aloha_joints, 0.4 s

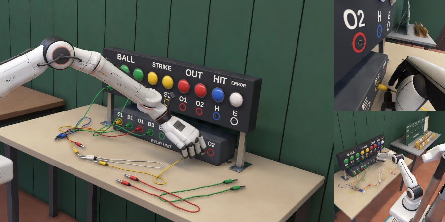R joints 24 56 68 -66 34 113, 817 -405 38, 47 0 -88, -1 -100 -1, 7, tips 24 46 155, 25 88 157, 9 61 105, -14 57 93, -30 55 84. Torso joints 523. Base. Camera -639 -1308 755, 77 56 -30, 60 -80 7
[0.412, 0.976, 1.193, -1.150, 0.585, 1.978, 0.05, 0.024, 0.046, 0.155, 0.025, 0.088, 0.157, 0.009, 0.061, 0.105, -0.014, 0.057, 0.093, -0.030, 0.055, 0.084, 0.523, 0.000, 0.000, 0.000]

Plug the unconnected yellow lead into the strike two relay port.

[0.412, 0.979, 1.187, -1.145, 0.588, 1.970, 0.00, 0.024, 0.047, 0.155, 0.026, 0.077, 0.157, 0.008, 0.062, 0.105, -0.014, 0.057, 0.094, -0.029, 0.055, 0.084, 0.523, 0.000, 0.000, 0.000]
